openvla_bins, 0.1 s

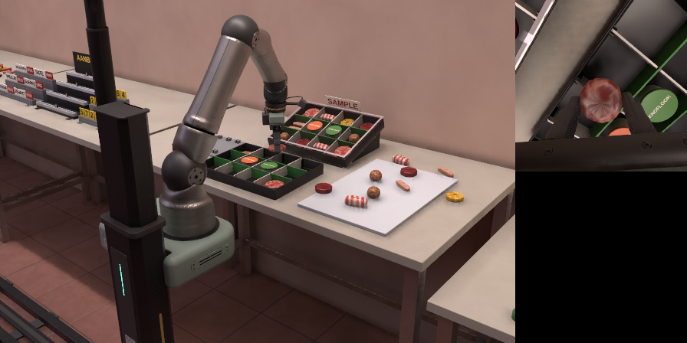R 63 -86 1955, 3 92 39, 3 39 -92, 51. Base. Camera 762, -3 -92 -39

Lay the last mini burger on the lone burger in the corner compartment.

112 123 142 128 130 129 117 128 128 128
